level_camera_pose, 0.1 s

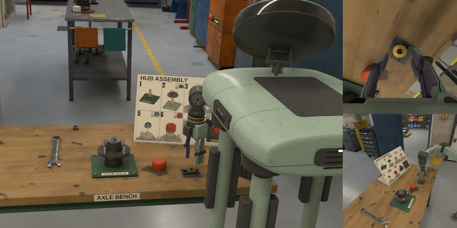R 124 797 1594, 0 100 0, 64 1 -77, 53. Base. Camera 864, 2 37 93, 100 -5 0
R531699648500600500564501423053 B500500500

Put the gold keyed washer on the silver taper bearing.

R531700648500600500564500423053
